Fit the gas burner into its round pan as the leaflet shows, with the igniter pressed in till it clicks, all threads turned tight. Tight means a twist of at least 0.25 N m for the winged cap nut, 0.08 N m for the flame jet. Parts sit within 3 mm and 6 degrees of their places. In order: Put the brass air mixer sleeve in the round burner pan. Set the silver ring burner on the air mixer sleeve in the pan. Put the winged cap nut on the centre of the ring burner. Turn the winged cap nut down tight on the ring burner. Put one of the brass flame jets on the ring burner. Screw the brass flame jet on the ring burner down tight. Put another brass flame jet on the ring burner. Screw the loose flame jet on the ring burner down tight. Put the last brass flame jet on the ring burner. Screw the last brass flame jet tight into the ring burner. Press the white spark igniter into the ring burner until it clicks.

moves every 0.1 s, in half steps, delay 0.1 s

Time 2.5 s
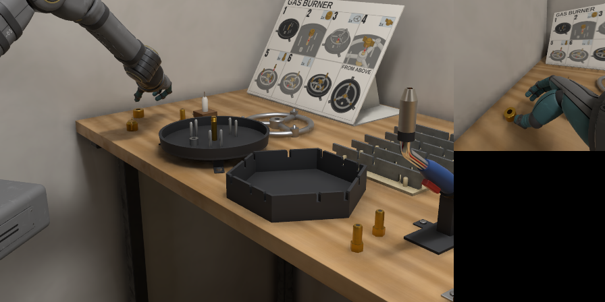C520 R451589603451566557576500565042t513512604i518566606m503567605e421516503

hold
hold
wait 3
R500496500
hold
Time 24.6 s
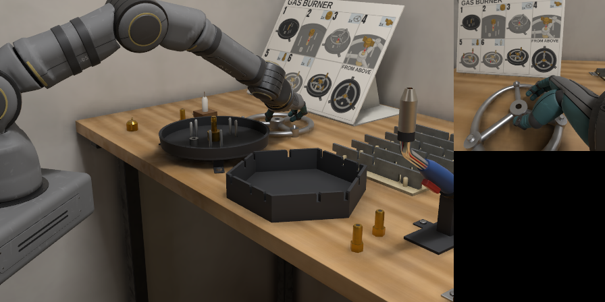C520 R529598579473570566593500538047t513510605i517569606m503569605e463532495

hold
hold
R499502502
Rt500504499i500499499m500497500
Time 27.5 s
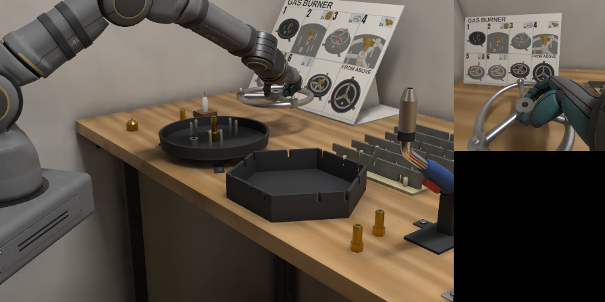C520 R525577572477570568595500532029t512518604i517559605m504559605e453513488

R412476381500526500500e421412401
R397494386499526502500e406422422
R389504395496524502500
R385518410496522502500
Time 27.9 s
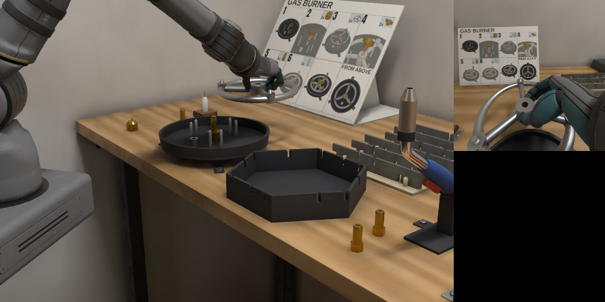C520 R509573552488570571599500516029t512518604i517559605m504559605e438498475

R389528424497522500500
R415530446500518500500
R445524466500512500500
R473516485
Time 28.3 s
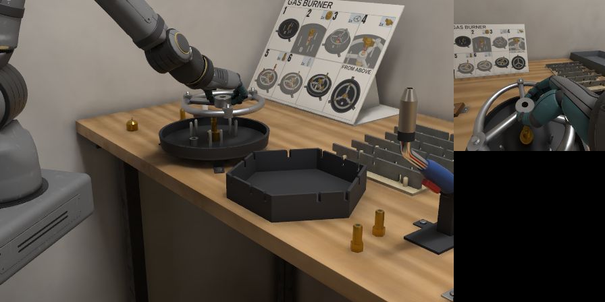C520 R495577542496570571600500505029t512517604i517559605m504559605e422492476

hold
hold
hold
hold
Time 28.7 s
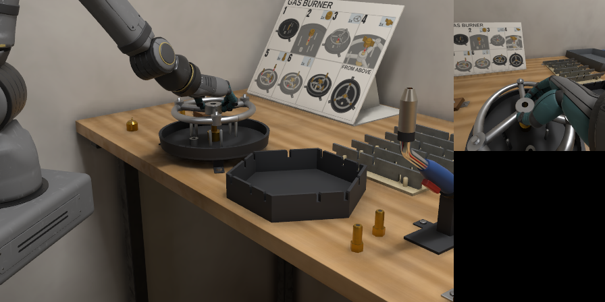C520 R492579541497570571600500504029t512517604i517559605m504559605e421492476

hold
R500502500500502500500
R500506500
R499512502
R499514502
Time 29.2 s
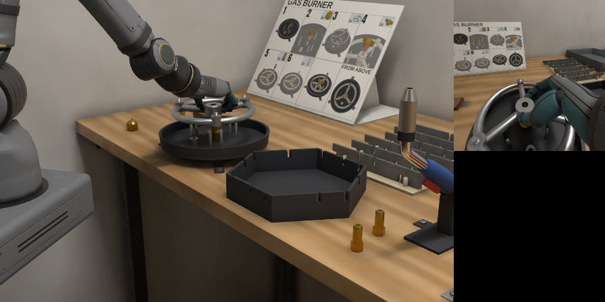C520 R492580541497570571600500504029t512517604i517559605m504559605e422492476

R500512500
hold
R500502500
hold
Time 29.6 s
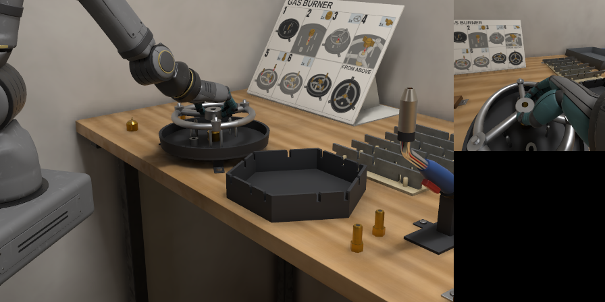C520 R492582541497570571600500504029t512517604i517559605m504559605e424492477

hold
hold
R500500500
R500502500
R500512500
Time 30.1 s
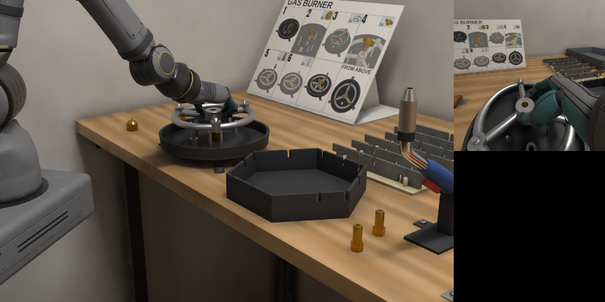C520 R492582541497570571600500503029t512517604i517559605m504559605e424492477

R500520500
R500528500
R500528500
R500522500
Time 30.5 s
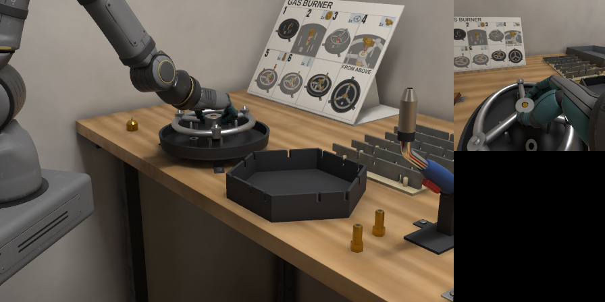C520 R492587541497570571600500503029t512517604i517559605m504559605e428494478

R500512500
hold
hold
hold
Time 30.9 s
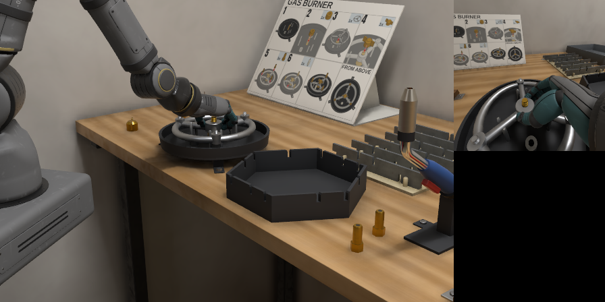C520 R492588541498570571600500503032t512516604i517560605m503560605e430494478

R500500500t501514497i500491498m500495499
Rt499500500i500499500m500499500
R500498500t500499500i500501500m500501500
Rt500499500i500501500m500502500
Rt500499500i500502500m500502500
Rt500498500i500502500m500503500
Rt501494500i500507500m500506500
Rt501496500i500505500
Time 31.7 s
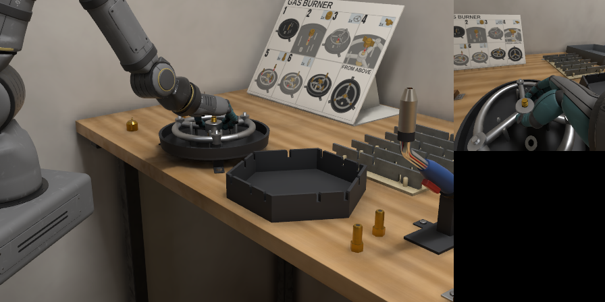C520 R492588541497570571600500504037t512514604i517563605m503563605e430494478

hold
R503500500i501501500
hold
hold
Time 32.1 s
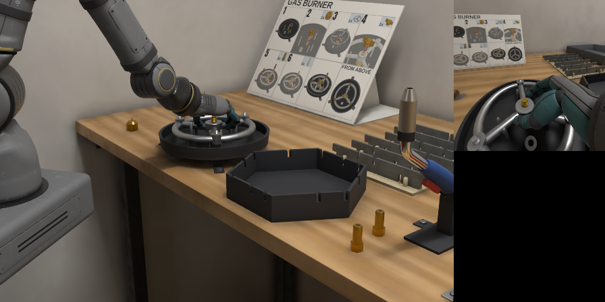C520 R493588541497570571600500504044t513510604i518567605m503568605e430494478

hold
R500490500
R500476500
R500452503
R499436504500496500500t500501500i500499500
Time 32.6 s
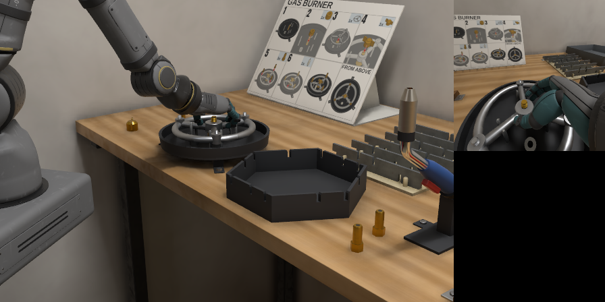C520 R493585541497570571600500503045t513510604i518567605m503568605e426493477

R494440510496484499500m500499500
R486458517491468498500
R475478529487448497500t500501500
R468490538483430496500
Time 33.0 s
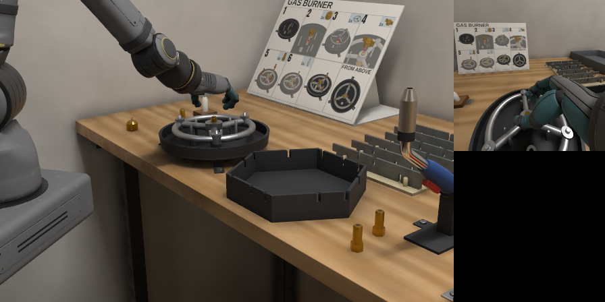C520 R491576543490572568599499515043t513511604i518567605m503567605e421491476

R460496544480418493500e542510494
R457500545478414489500
R455500546479414487500
R454500548482414484500
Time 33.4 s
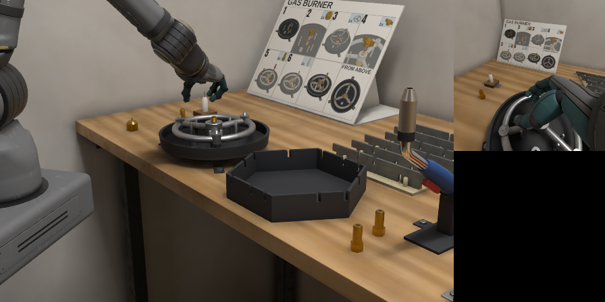C520 R483576549466580549581499559043t513512604i518566605m503567605e428493476

R453500546483414483500
R453500546487412481500
R450500547490414478500
R450500547493414478500
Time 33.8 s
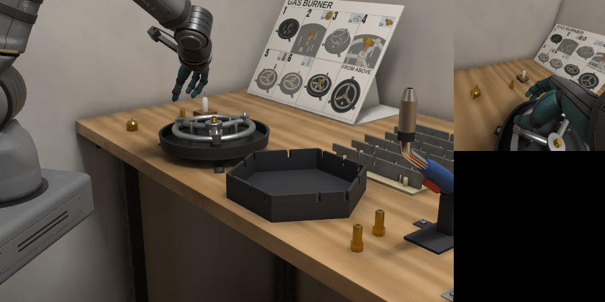C520 R474576557456588519540500591042t513512604i518566605m503567605e436497480

R449498548495414478500
R449498548498414477500
R450498547503414479500
R448498545505414478500
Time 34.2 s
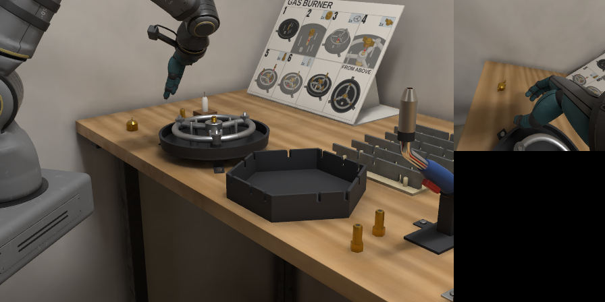C520 R466576564466594496489500599042t513512604i518566605m503567605e442502486

R447500544510414479500
R447500544511414481500
R448500542513416482500
R447500541514416483500
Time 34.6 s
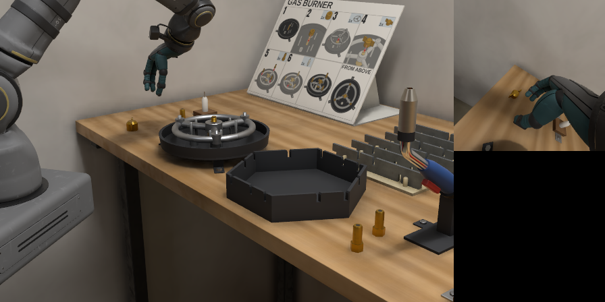C520 R457576571482598487441500581042t513512604i518566605m503567605e446508495

R447508541517416486500
R448520540519416487500
R453540536519420490500
R459554533518428494500
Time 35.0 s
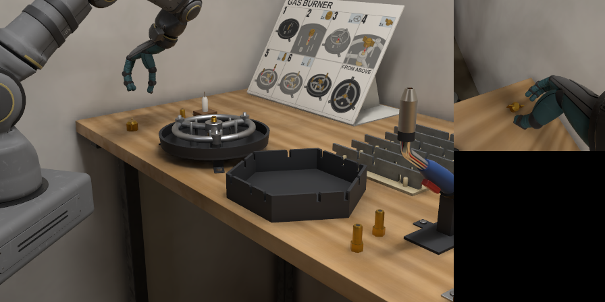C520 R447579579498600494407500536042t513512604i518566605m503567605e447515505

R469550524514448496500
R481536516508468499500
R490518505
hold
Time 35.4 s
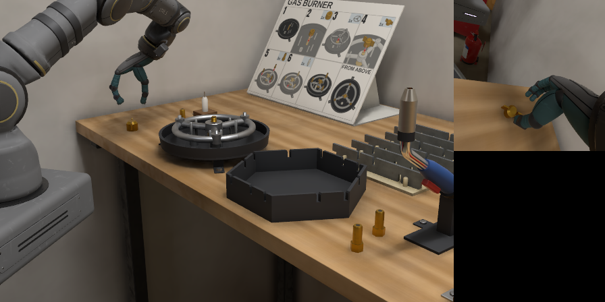C520 R443586583500600499401500512042t513512604i518566605m503567605e447522511

hold
hold
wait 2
R500506500501498498500
R500514500
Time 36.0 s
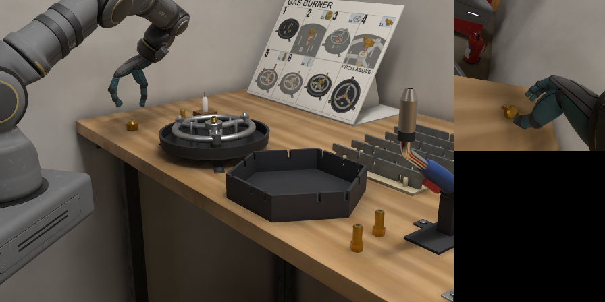C520 R443587583500600500401500511042t513512604i518566605m503567605e447521511

R500528500500496500500
R500540500
R500548500
R500550500
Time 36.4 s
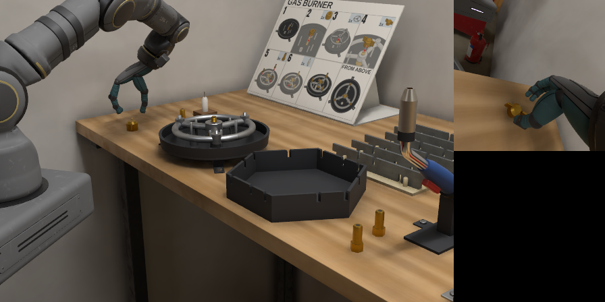C520 R443594583500600500400500510042t513512604i518566605m503567605e448524512

R501542498
R501530498
hold
hold
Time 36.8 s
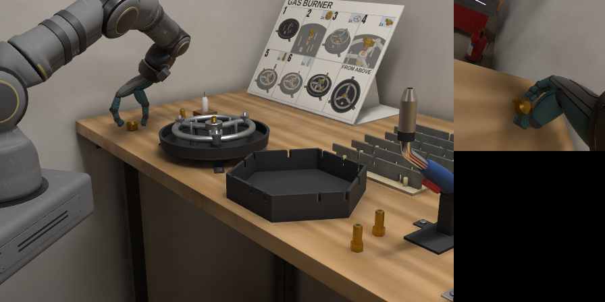C520 R443599583500600500400500510042t513512604i518566605m503567605e449526513

hold
Rt500503500i500497500m500497500
Rt500505500i500495500m500495500
Ri500495500m500495500
R500500500t500504500i500495500m500495500
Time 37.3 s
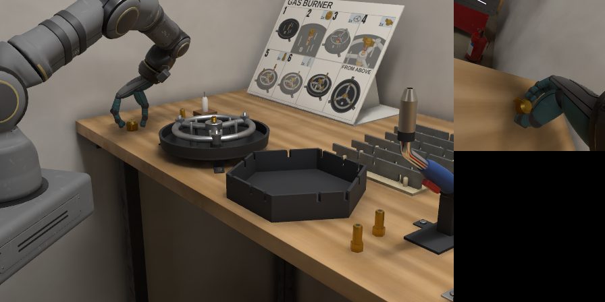C520 R443599583500600500400500510033t513516604i518562605m503562605e449526513

Rt500504500i500495500m500495500
Rt500504500i500495500m500495500
Rt500504500i500495500m500495500
Rt500504500i500495500m500495500
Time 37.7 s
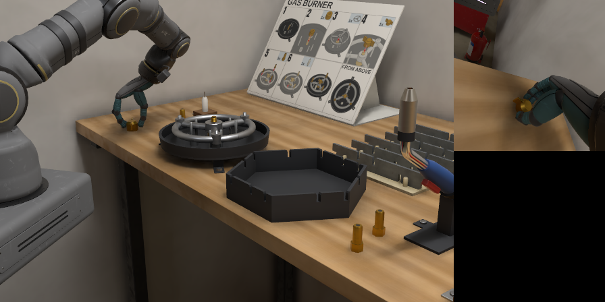C520 R443599583500600500400500510024t513520604i518556605m503557605e449527513

Rt500504500i500495500m500495500
Rt500503499i500497499m500499499
Rt500511497i499494497m500497498
Rt501519494i499490496m500495497
Rt502520494i499488496m500494498
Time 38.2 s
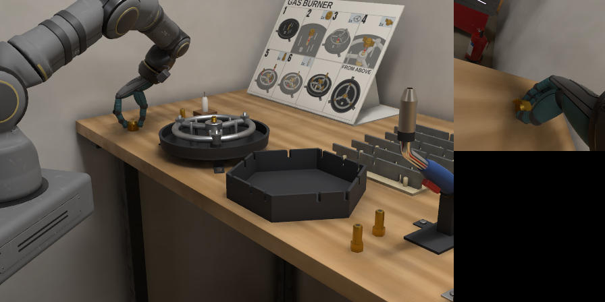C520 R443599583500600500400500510020t513521604i518554605m503554605e449527513

Rm501493498
Ri500487496
hold
hold
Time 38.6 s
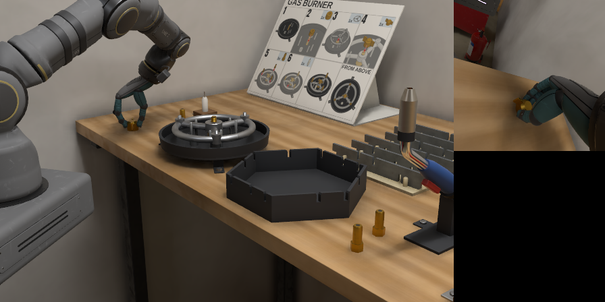C520 R443599583500600500400500510019t513522604i518553605m504554605e449527513

R501490498
R505478497500502500500
R519454484500508500500
R537430469500516500500
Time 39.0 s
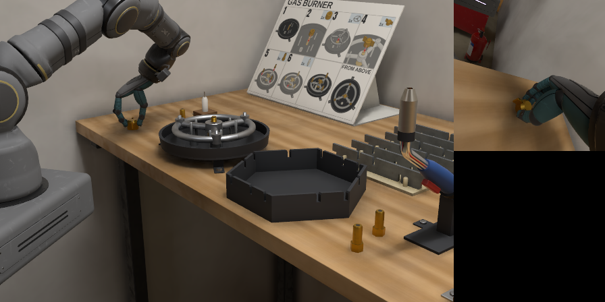C520 R444596582500600500401500511019t513522604i519553605m504554605e449525511

R564412447500528500500
R584406429500538500500
R598412418500546500500
R604424412500548500500
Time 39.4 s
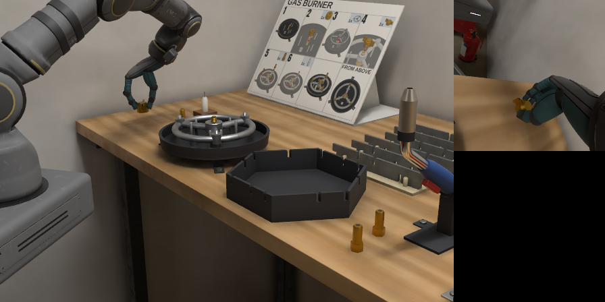C520 R457581571501600500405500531019t513522604i519553605m504554605e449514498

R605448411500550500500
R606470409500550500500
R606488409500550500500
R605496411499548502500
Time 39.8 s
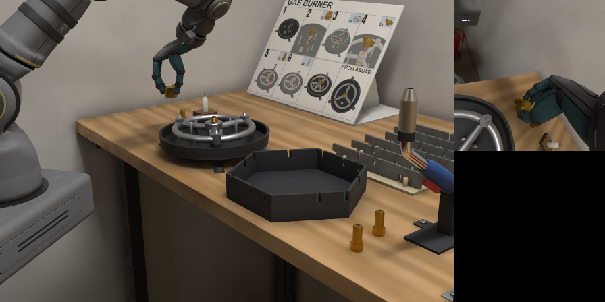C520 R475574556501600501419500558019t513522604i519553605m504554605e449507486

R596500419499544502500
R585504431500538500500
R560514451498528499500
R536522470500516500500
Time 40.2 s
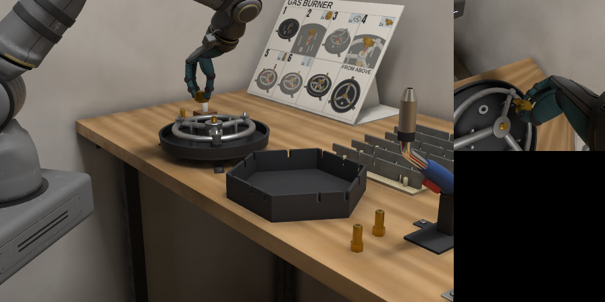C520 R491575543500600500435500576019t513522604i519553605m504554605e450507479

R516524487500508500500
R507520495
hold
R499504502
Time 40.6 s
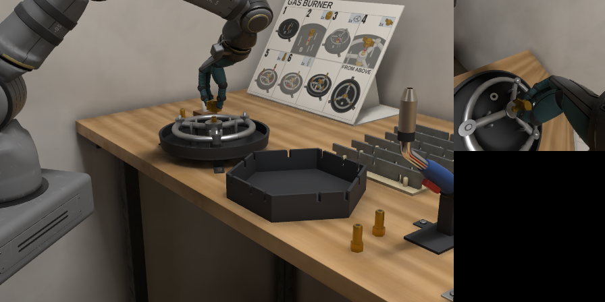C520 R493578541500600500438500578019t513522604i519553605m504554605e451508479

R499500502
hold
hold
R499500502
R496500502t503519494i498489496m500493497
